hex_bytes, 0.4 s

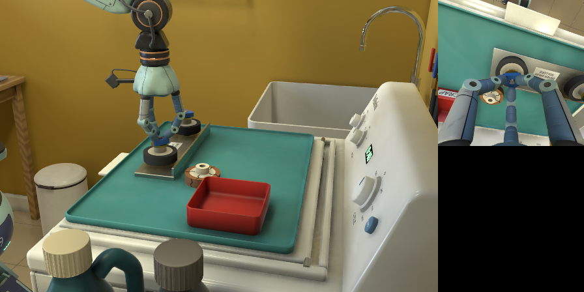R -126 357 949, 1 100 -1, 48 0 88, 18, tips 0 -17 145, 14 9 145, -14 9 145. Base. Camera 1379, 0 38 93, 100 -1 0

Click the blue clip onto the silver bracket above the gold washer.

8038037FA800800800FFF80086E7C47787A479C8867AD799800800800
